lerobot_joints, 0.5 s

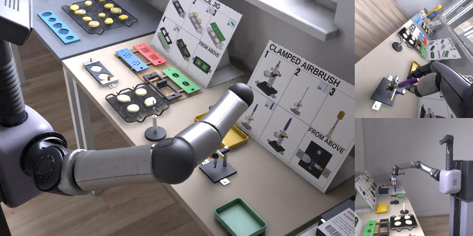R joints 135 58 42 89 -38 -59 -54, 515 -220 162, 0 0 -100, 43 90 0, 7, tips 12 30 104, 20 49 105, 5 49 105, -8 35 47. Torso joints 663. Base. Camera -240 -892 972, 53 59 -61, 74 -68 -1
{"j1.pos": 135.3, "j2.pos": 58.0, "j3.pos": 42.5, "j4.pos": 88.8, "j5.pos": -38.4, "j6.pos": -59.4, "j7.pos": -54.1, "grip.pos": 9, "thumb_x.pos": 11.7, "thumb_y.pos": 29.7, "thumb_z.pos": 103.8, "index_x.pos": 20.1, "index_y.pos": 49.3, "index_z.pos": 105.2, "middle_x.pos": 4.9, "middle_y.pos": 49.3, "middle_z.pos": 105.0, "ring_x.pos": -8.2, "ring_y.pos": 35.4, "ring_z.pos": 47.4, "t1.pos": 663.1, "forward.pos": 0.0, "left.pos": 0.0, "turn_left.pos": 0.0}

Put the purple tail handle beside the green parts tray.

{"j1.pos": 137.0, "j2.pos": 57.1, "j3.pos": 43.1, "j4.pos": 87.4, "j5.pos": -37.6, "j6.pos": -61.8, "j7.pos": -53.3, "grip.pos": 0, "thumb_x.pos": 12.7, "thumb_y.pos": 38.7, "thumb_z.pos": 100.8, "index_x.pos": 19.1, "index_y.pos": 45.0, "index_z.pos": 103.5, "middle_x.pos": 4.5, "middle_y.pos": 43.9, "middle_z.pos": 103.1, "ring_x.pos": -8.2, "ring_y.pos": 35.9, "ring_z.pos": 46.9, "t1.pos": 663.1, "forward.pos": 0.1, "left.pos": 0.0, "turn_left.pos": 0.0}
